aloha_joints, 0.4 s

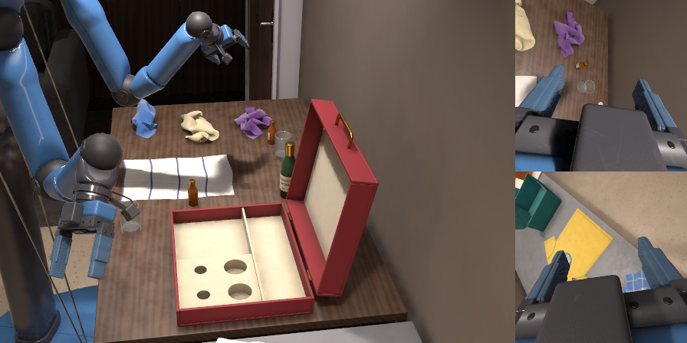R joints 42 28 106 -35 -94 63, 421 -694 408, 0 -77 -64, -87 32 -38, 94. L joints -1 16 125 -52 -108 79, 505 373 409, 27 74 -62, 86 11 51, 94. Torso joints 800. Base. Camera 853 -1521 1172, -11 84 -53, 99 14 1
[-0.019, 0.276, 2.177, -0.904, -1.892, 1.386, 1.00, 0.733, 0.487, 1.842, -0.612, -1.642, 1.094, 1.00, 0.800, 0.000, 0.000, 0.000]

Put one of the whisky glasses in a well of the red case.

[-0.019, 0.276, 2.177, -0.903, -1.892, 1.386, 1.00, 0.716, 0.432, 1.908, -0.557, -1.644, 0.980, 1.00, 0.800, 0.000, 0.000, 0.000]
